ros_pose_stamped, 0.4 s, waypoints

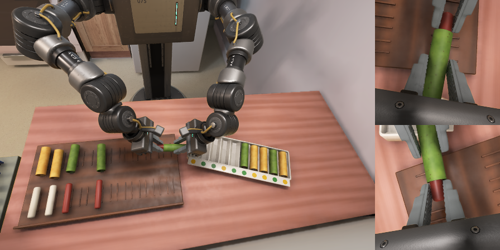R 667 -75 94, 8 49 -87, 99 -17 0, 18. L 680 -10 91, -10 -57 -82, -99 17 0, 27. Base. Camera 932 -93 725, -46 19 -87, 21 97 10
right_pose: {position: {x: 0.6675, y: -0.0747, z: 0.0939}, orientation: {x: -0.739, y: -0.622, z: -0.197, w: 0.167}}
right_gripper: {position: 0.0175}
left_pose: {position: {x: 0.6797, y: -0.0098, z: 0.0910}, orientation: {x: 0.614, y: -0.729, z: 0.194, w: 0.231}}
left_gripper: {position: 0.0275}
base: {forward: 0.0000, left: 0.0000, turn_left: 0.000}

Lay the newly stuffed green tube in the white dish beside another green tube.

right_pose: {position: {x: 0.6676, y: -0.0747, z: 0.0947}, orientation: {x: -0.739, y: -0.622, z: -0.198, w: 0.167}}
right_gripper: {position: 0.0316}
left_pose: {position: {x: 0.6795, y: -0.0091, z: 0.0910}, orientation: {x: 0.615, y: -0.729, z: 0.194, w: 0.230}}
left_gripper: {position: 0.0242}
